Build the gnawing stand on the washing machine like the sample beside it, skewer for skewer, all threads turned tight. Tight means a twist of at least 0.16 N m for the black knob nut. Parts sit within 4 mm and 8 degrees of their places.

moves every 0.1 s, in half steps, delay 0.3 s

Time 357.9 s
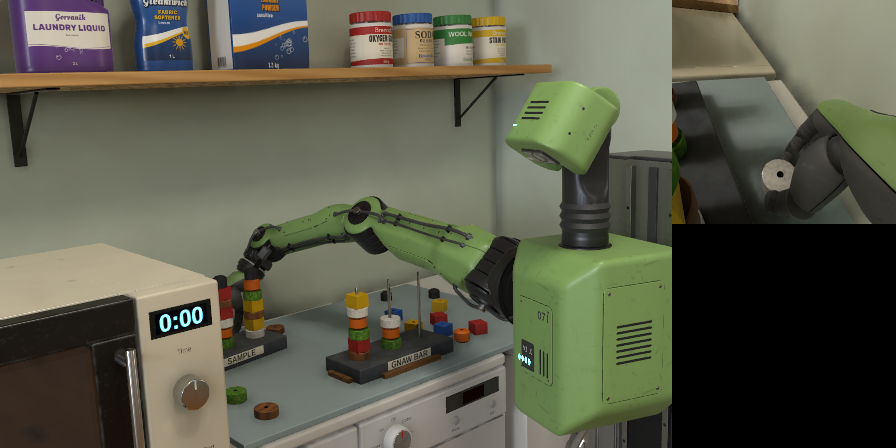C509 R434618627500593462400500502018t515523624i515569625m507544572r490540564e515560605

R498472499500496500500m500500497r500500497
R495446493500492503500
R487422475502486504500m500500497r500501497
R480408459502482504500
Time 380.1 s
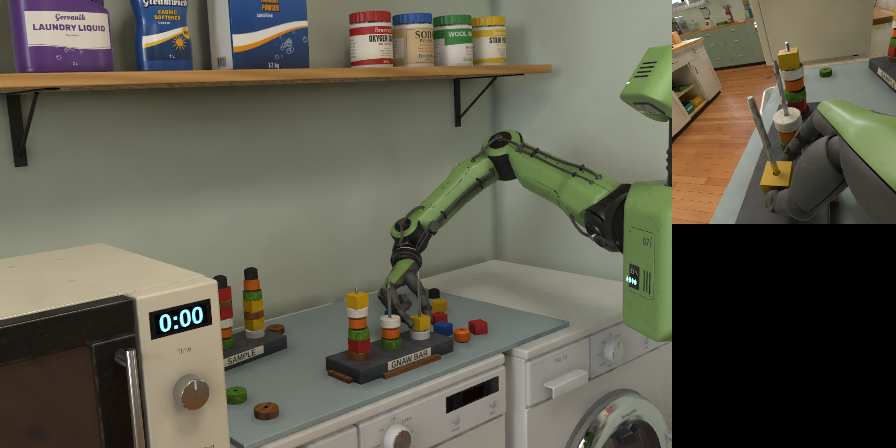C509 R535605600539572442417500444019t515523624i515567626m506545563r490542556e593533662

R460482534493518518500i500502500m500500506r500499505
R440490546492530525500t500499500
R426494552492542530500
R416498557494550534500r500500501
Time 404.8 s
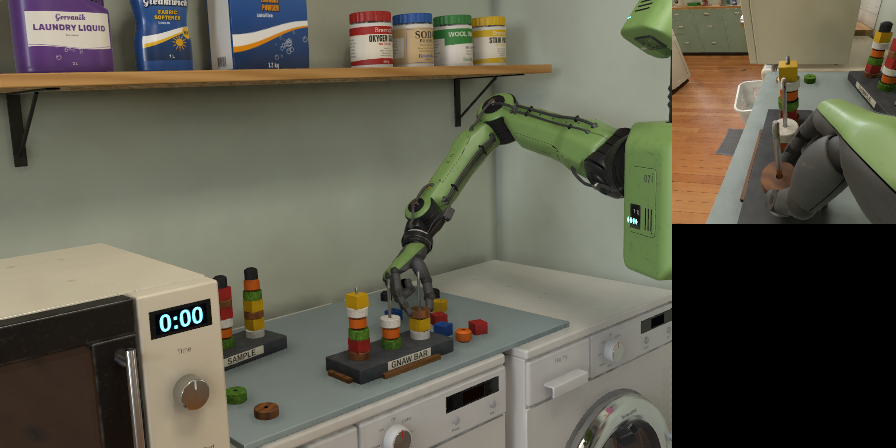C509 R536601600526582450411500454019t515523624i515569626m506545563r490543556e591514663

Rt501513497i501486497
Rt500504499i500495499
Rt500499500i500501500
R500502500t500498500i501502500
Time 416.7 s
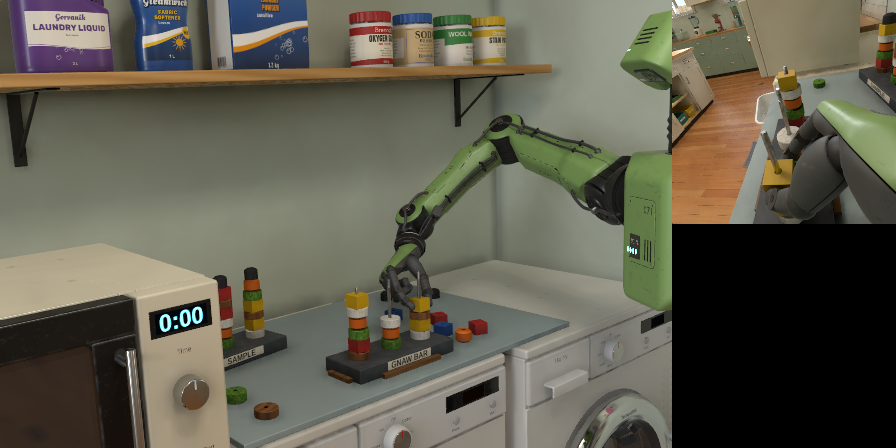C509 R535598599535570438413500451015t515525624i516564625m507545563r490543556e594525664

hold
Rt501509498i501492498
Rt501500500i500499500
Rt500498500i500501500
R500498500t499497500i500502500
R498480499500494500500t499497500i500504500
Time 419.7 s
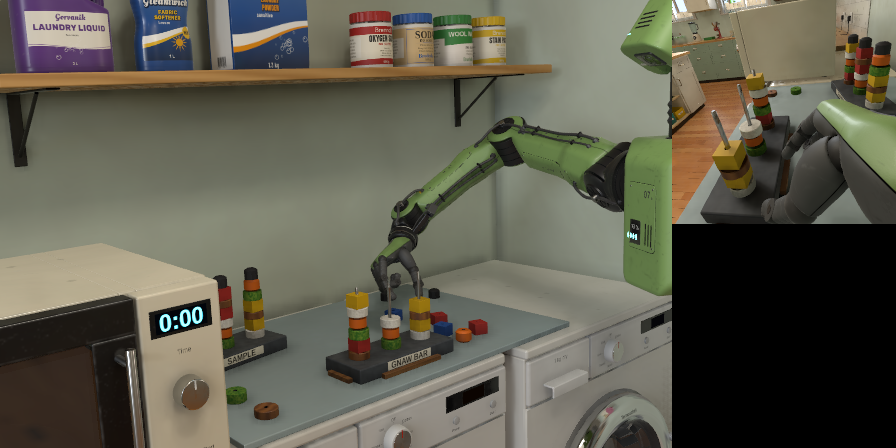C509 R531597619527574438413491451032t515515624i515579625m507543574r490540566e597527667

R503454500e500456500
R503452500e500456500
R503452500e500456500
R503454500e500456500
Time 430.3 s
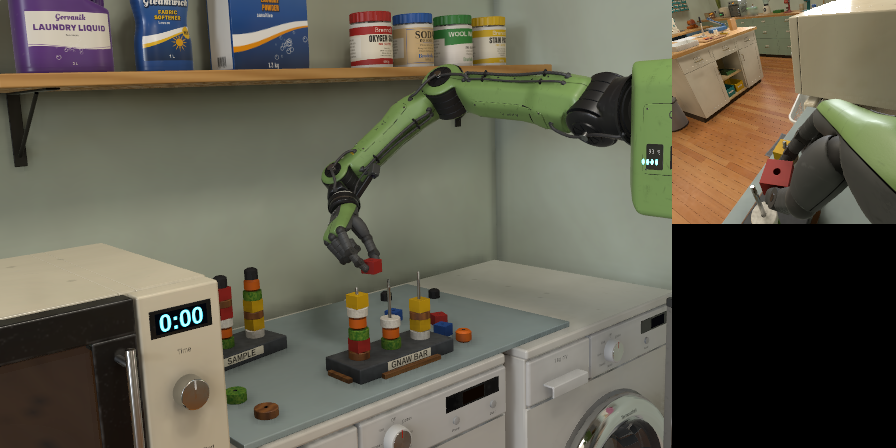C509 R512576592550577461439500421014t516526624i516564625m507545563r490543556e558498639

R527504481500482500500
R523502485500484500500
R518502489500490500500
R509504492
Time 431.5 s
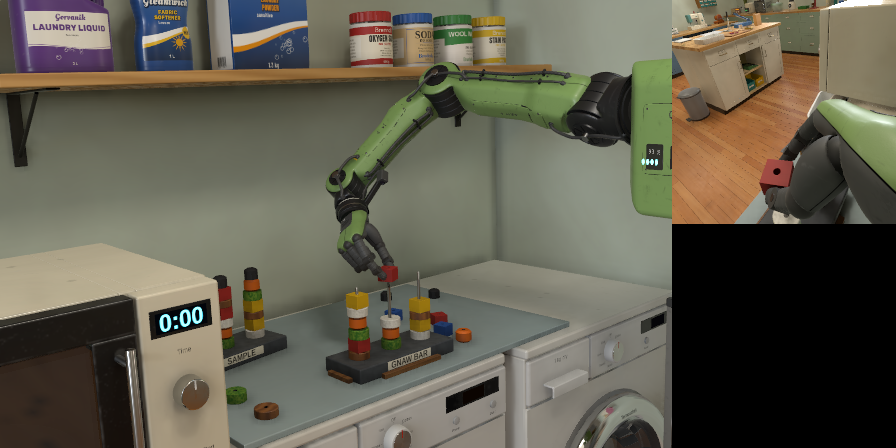C509 R519579587555577467449500414014t516526624i516564625m507545563r490543556e556497637

hold
R500510500500506500500
R502522501500512500500
R503534503500518500500
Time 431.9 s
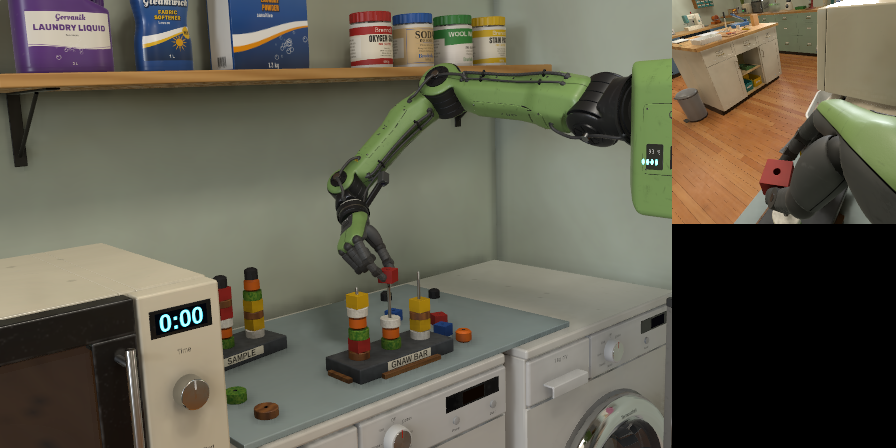C509 R519580587554577467448500415014t516526624i516564625m507545563r490543556e557498638

R503540503500524500500
R503544503500528500500
R500544503500530500500
R500538503500526500500
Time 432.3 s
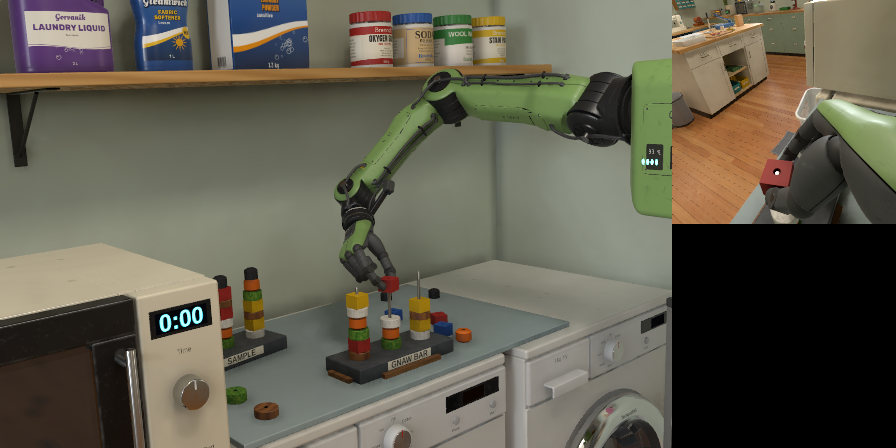C509 R519584587551577462441500419014t516525624i516564625m507545563r490543556e559500640

R502532501500520500500
R502524501502516501500
R500514500502512501500
R500506500
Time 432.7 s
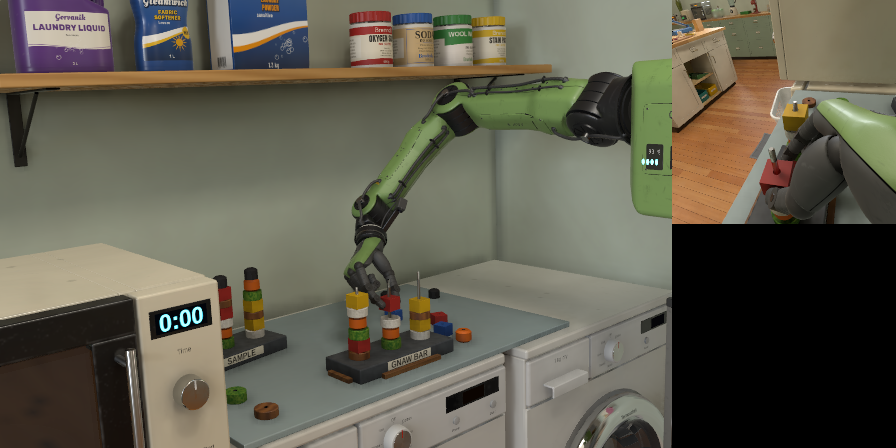C509 R520594587542577452424500435014t516525624i516564625m507545563r490543556e564507645

hold
hold
Rt501513497i501489497
R501502498t500504499i500496499
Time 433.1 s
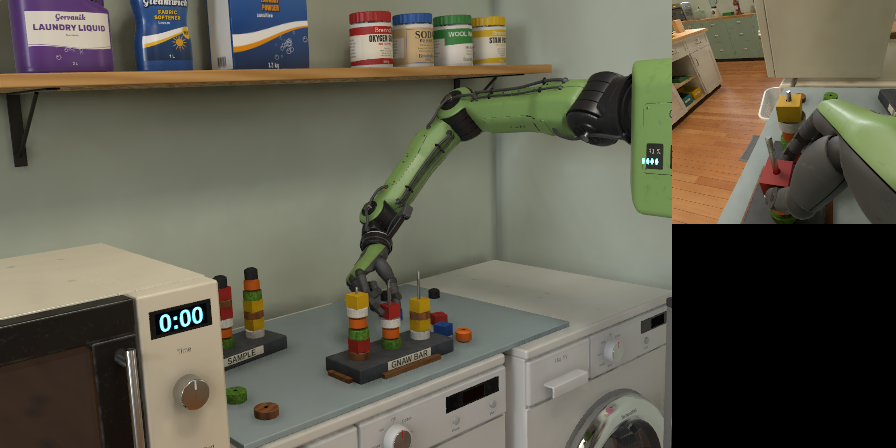C509 R519597588538577449420500440014t516525624i516564625m507545563r490543556e567510647

Rt500499500i500501500
R500498500500498500500t500498500i501502500
R497480497500486500500t500497500i501503500
R497462497500474500500t500496500i500504500
R494460500500474500500t500492500i500509500m500499505r500498504
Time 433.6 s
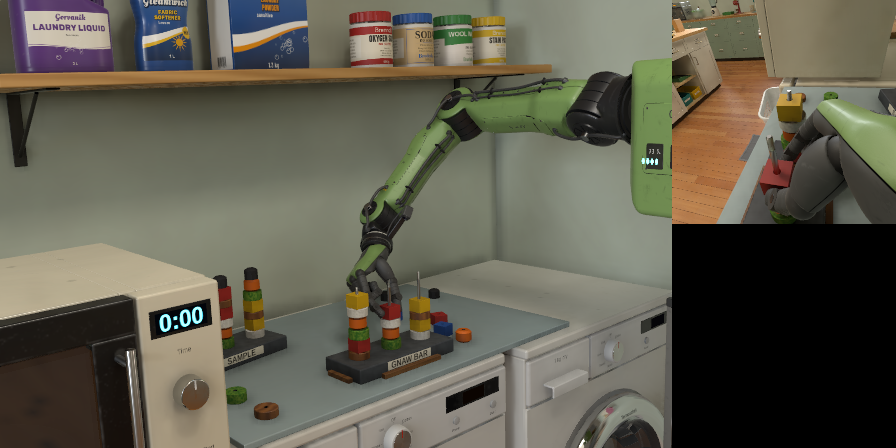C509 R520597587538577449420500440016t515524624i516566625m507545563r490543556e567510647

R495468509499478502500t500495500i499508500m500498507r500499505
R495480527499484502500i499506500m499498507r500499505
R494492547499490504500m499500506r500499506
R494506571500494506500
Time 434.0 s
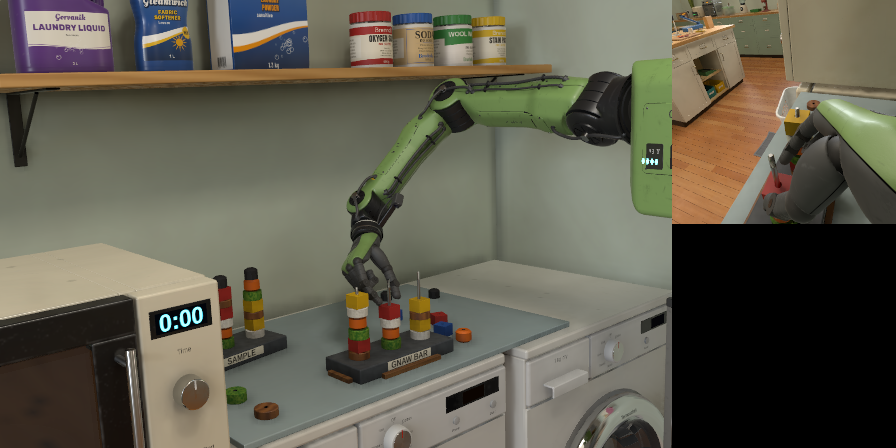C509 R519590588545578456431500428025t515518624i516572625m507544566r490542558e563505644

R500518589499496507500m500501503r500499504
R512528605501498508500
R522532616505500510500
R530532618508500512500
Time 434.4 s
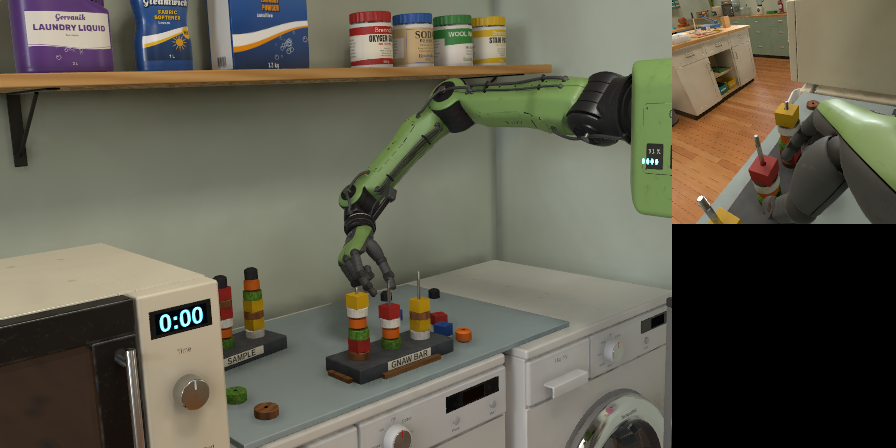C509 R518589600546579459436497423028t515517624i515576625m506543573r490541565e562505644

R536532618508500512500
R540532616511500512500
R543530616514500515500
R544526614515502516500
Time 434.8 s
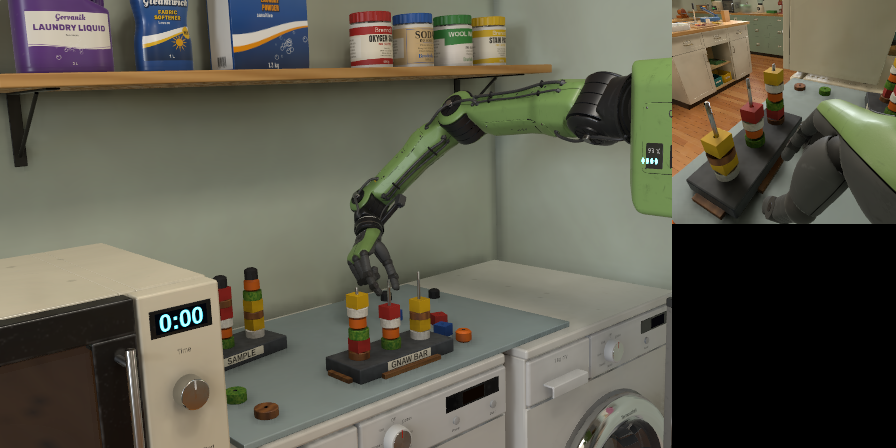C509 R522596625539584462436494423028t515517624i515576625m506544574r490540566e568512648

R547522614515502516500
R553518614517504517500
R554516612521504518500
R557516609523506520500
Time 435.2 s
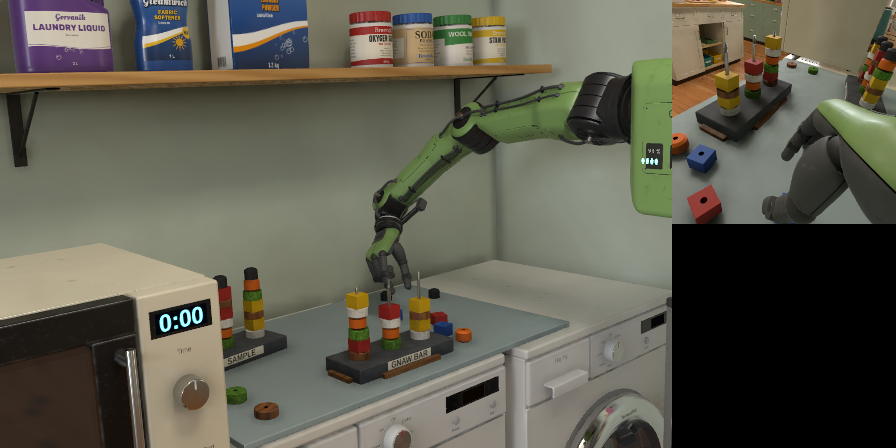C509 R530602648530590468436494423028t515517624i515576625m506544574r490540566e575518652

R559514606523506520500
R557512599523506520500
R551510588523506517500
R541508569520506514500
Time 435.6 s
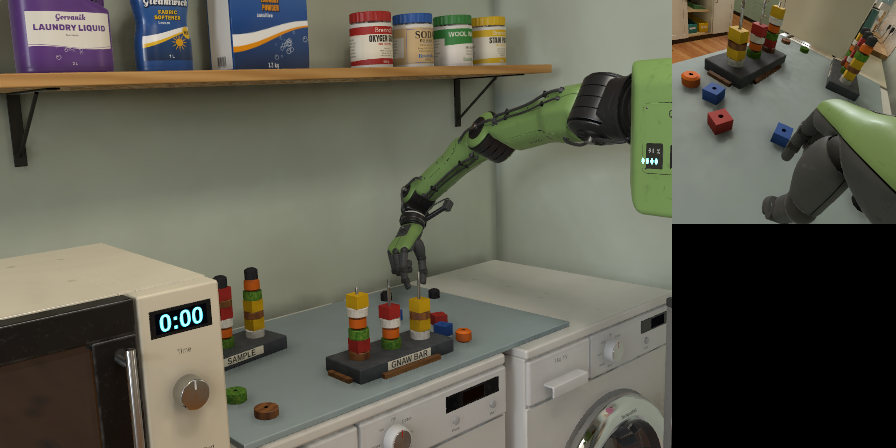C509 R543607676514598483434496425028t515517624i515576625m506544574r490540566e585523656

R528504548515504510500
R515502523
R505500507
hold
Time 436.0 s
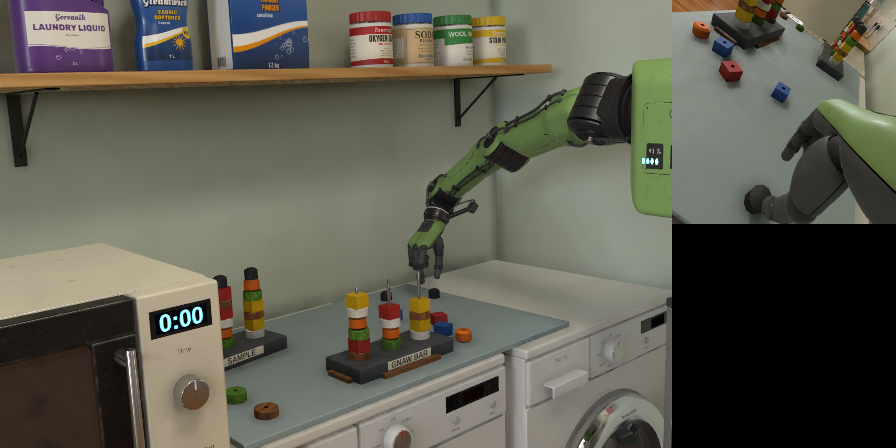C509 R553608694501600498431499428028t515517624i515576625m506544574r490540566e593529657

hold
R503516497500504500500t500504500i500496500
R507530492500508500500t500505500i500495500
R507534495500512500500i500495500
R504530498500514500500t500503500i500495500
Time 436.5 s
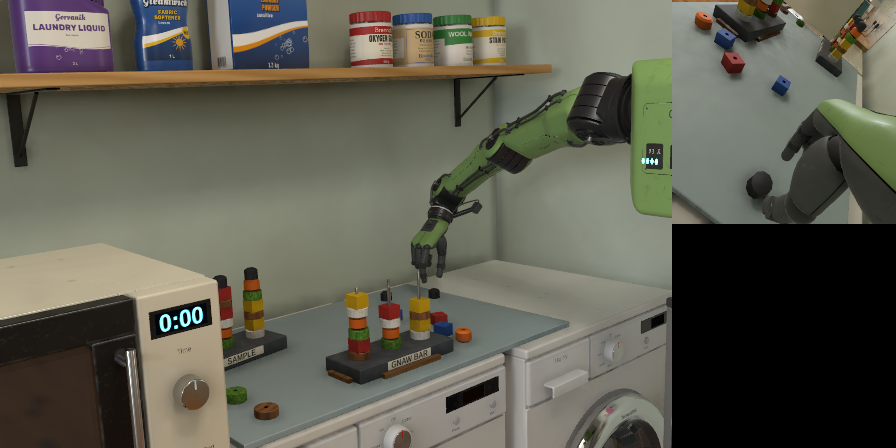C509 R554609696500600500430500428028t515517624i515576625m506544574r490540566e594530657

R500524497500512500500t500503500i500495500
R498516499500510500500i500495500
R500508500t500503500i500495500
Rt500503500i500495500
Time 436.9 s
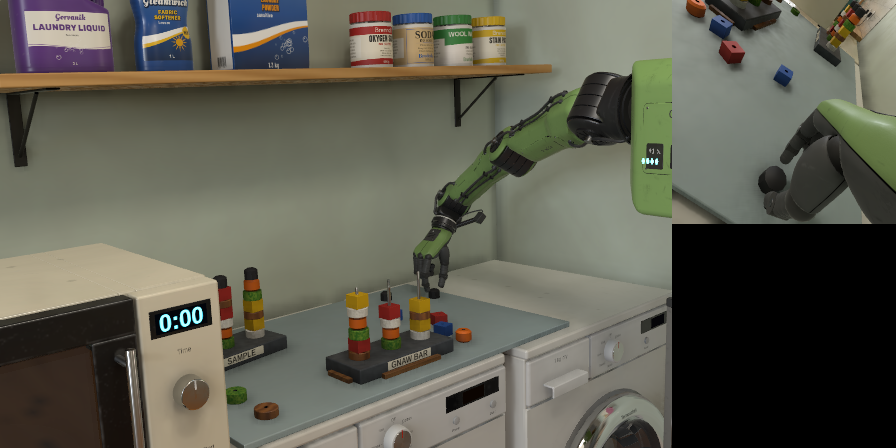C509 R555615695500600500425500434021t515522624i515571625m506544574r490540566e597532658

Rt499503500i500495500
Rt500499500i500499499
Rt500505499i501493498m500500499r500500499
Rt501512497i502488496m500500497r500500497
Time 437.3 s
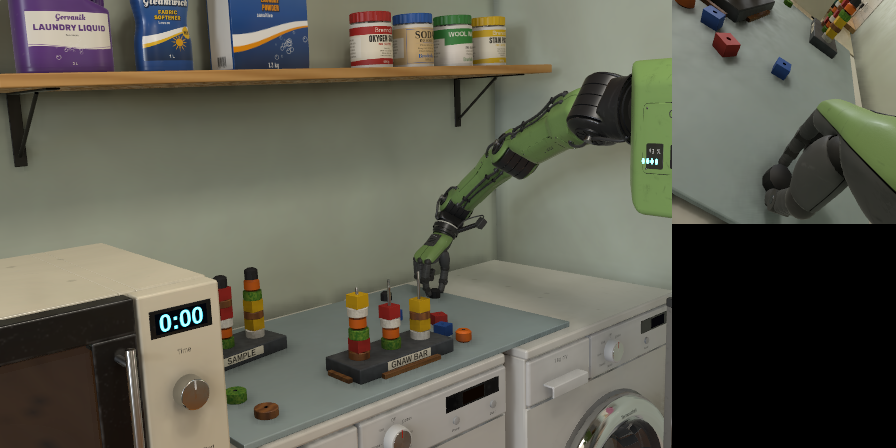C509 R555618695500600500422500438015t516524624i515566626m506544574r490540566e598533657

Rt501518495i502484495
Rt502517496m500500497r500500497
Rt502517496m500500497r500500497
Rm500500497
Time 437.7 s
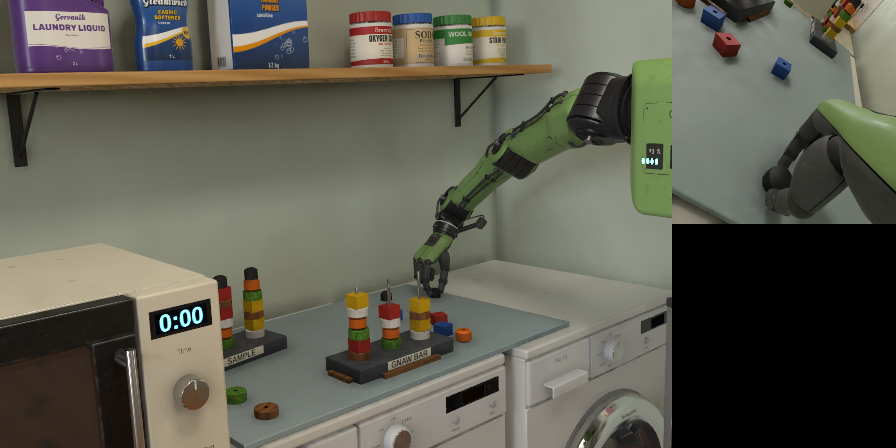C509 R555618695500600500422500438014t515525624i516563625m506544573r490540565e598533657

Rm500500497r500500497
Rm500500497r500501497
hold
R498488499500494500500m500500497r500501498
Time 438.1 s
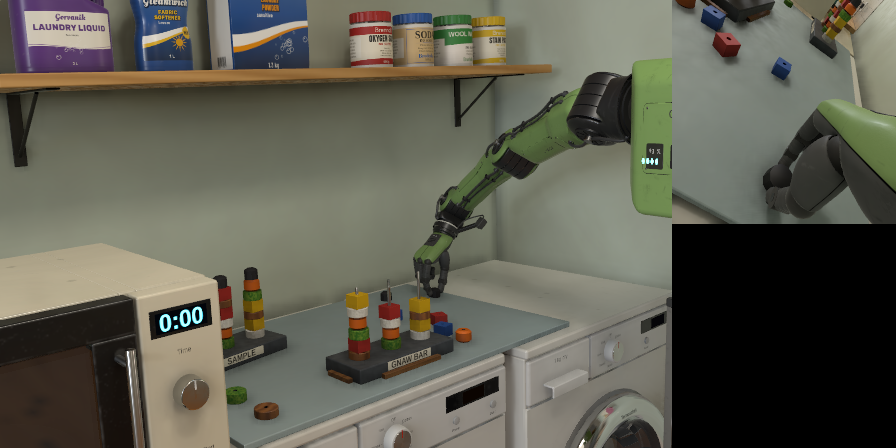C509 R555618695500600500422500438012t515526624i515563625m506544569r490540561e598533657

R497466497500480500500
R488456487497472497500m500500497r500501498
R475458468493470496500
R456468447488472495500
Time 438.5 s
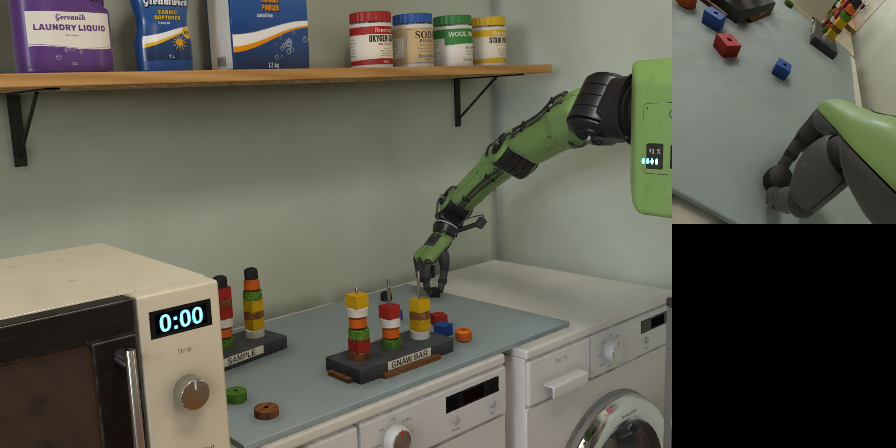C509 R555617695500600500423500436012t515526624i515563625m506544566r490541558e597533657

R439478427487476494500
R431484412487480491500
R430482403487480491500
R433480400490480494500
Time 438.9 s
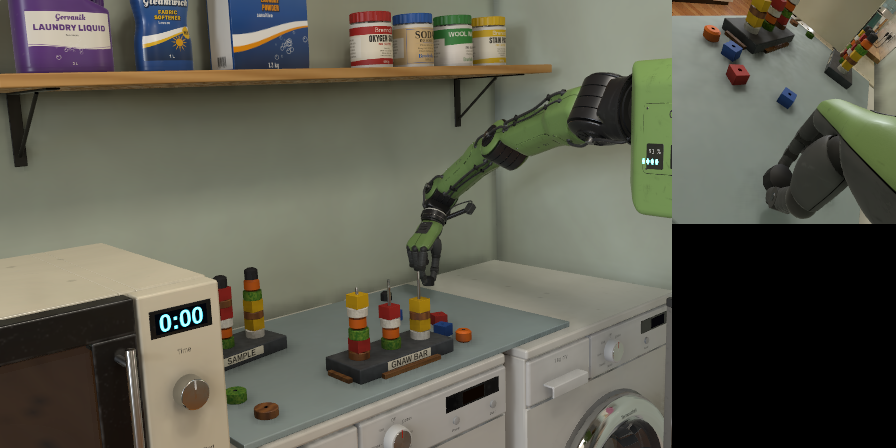C509 R551609690502600497436499423012t515526624i515563625m507544563r490542556e591528657

R433480400491482495500
R434478399491482495500
R437476398491482495500
R440474398494484498500
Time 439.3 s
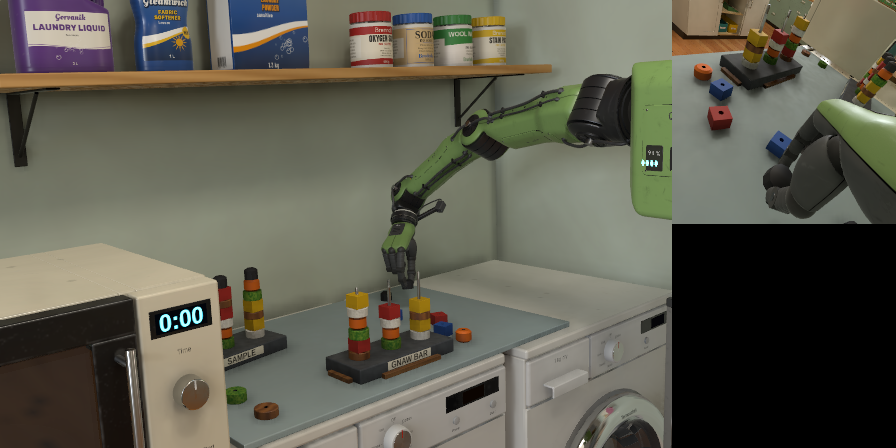C509 R535605668510599487451494413012t515526624i515563625m507544563r490542556e580521654

R444472396496486499500
R447468393496486502500
R449466393497486503500
R452464393502486504500
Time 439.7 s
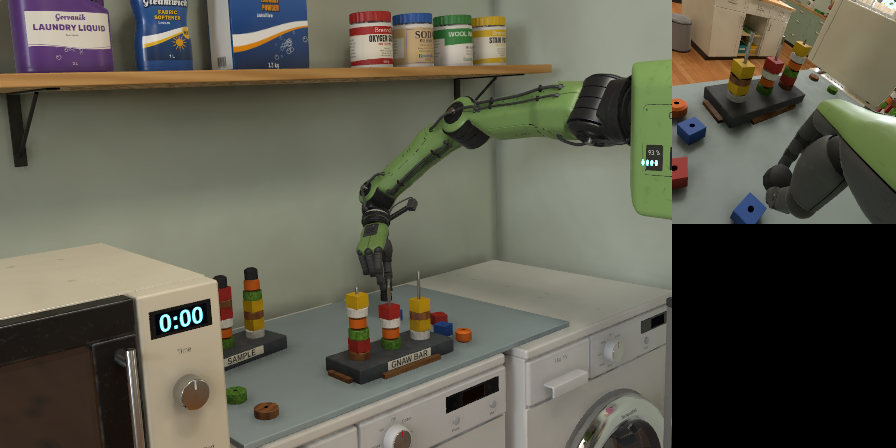C509 R521600646516597484463491408012t515526624i515563625m507544563r490542556e569514649

R455462393503488505500
R459460391502490507500
R465456391503490508500
R470454390506490511500
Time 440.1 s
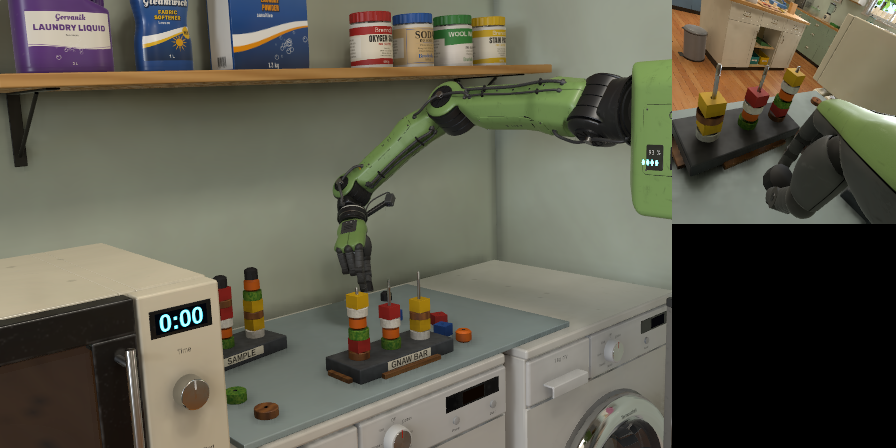C509 R510593623516598485473490404012t515526624i515563625m507544563r490542556e560505642

R474454388508492512500
R483460393510492513500
R492466401510494513500
R502474418508496512500
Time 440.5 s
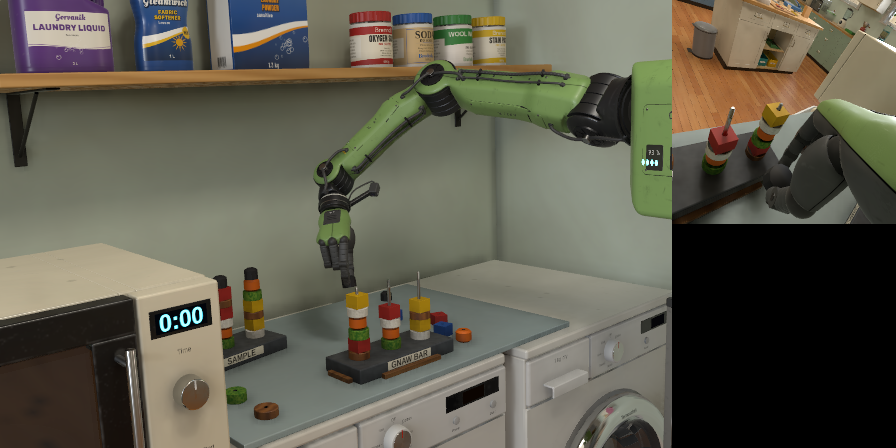C509 R502585602513599489481492402012t515526624i515563625m507544563r490542556e553494633

R508482438506498511500
R508492462505498507500
R505498485
R500500497
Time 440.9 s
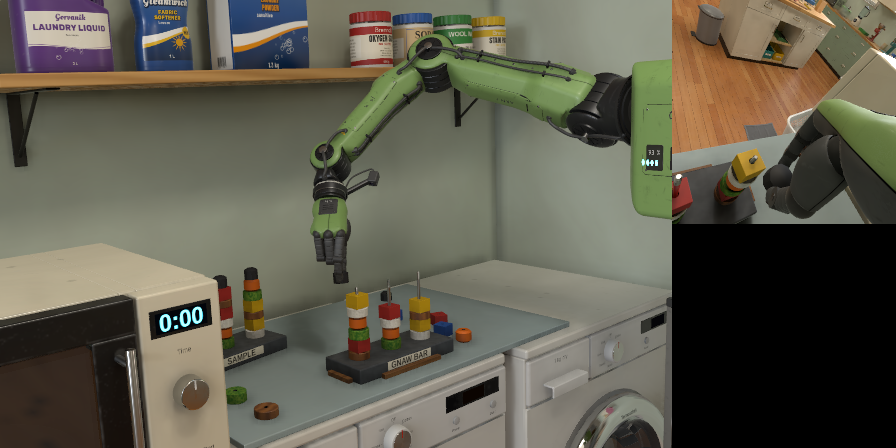C509 R499576578503600498487498401012t515526624i515563625m507544563r490542556e549483623

hold
hold
R507500501500494500500
R514502502500486500500
